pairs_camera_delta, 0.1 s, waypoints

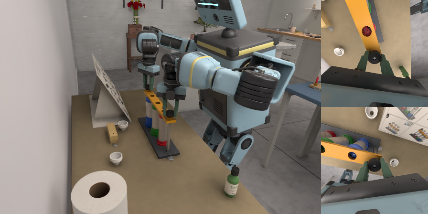R -64 -105 1137, -4 89 45, -74 -33 59, 33. L 39 24 883, -4 90 44, 98 12 -16, 33. Base. Camera 1513, 4 -89 -45

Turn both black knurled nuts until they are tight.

R: position x=+0 y=-1 z=-1 rotation rx=-0.6 ry=+13.2 rz=+7.2 grip=-10 | L: position x=+0 y=-2 z=+0 rotation rx=-0.6 ry=+23.3 rz=+11.4 grip=-10 | base forward=-1 left=+0 turn_left=+0.0
